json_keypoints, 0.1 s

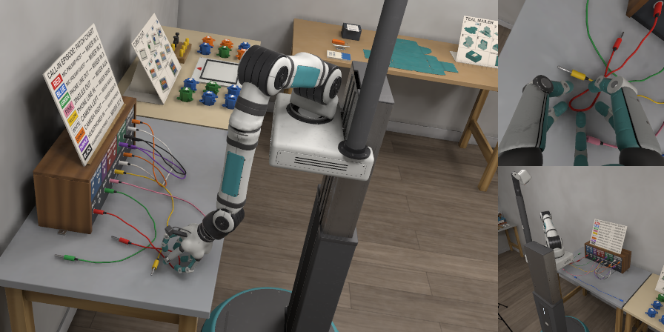R 390 313 46, 55 -14 -82, -49 -85 -18, 50, tips 0 -33 147, 31 -10 146, 20 27 146, -19 27 147, -31 -10 147. Camera 221 1493 1169, 0 -84 -55, -99 -8 13
{"arm": {"points": [323.6, 330.7, 144.4, 407.2, 343.4, 52.3, 373.0, 283.4, 39.7], "thumb": [0.0, -33.2, 146.6], "index": [31.2, -10.4, 146.2], "middle": [19.7, 26.7, 146.4], "ring": [-19.5, 26.5, 146.6], "little": [-30.8, -9.9, 146.5]}}

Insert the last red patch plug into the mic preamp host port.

{"arm": {"points": [321.0, 330.8, 158.1, 400.7, 344.7, 62.6, 365.7, 284.4, 50.8], "thumb": [0.0, -33.3, 146.6], "index": [31.3, -10.5, 146.2], "middle": [19.9, 27.0, 146.5], "ring": [-19.6, 27.4, 146.3], "little": [-31.1, -10.7, 146.4]}}
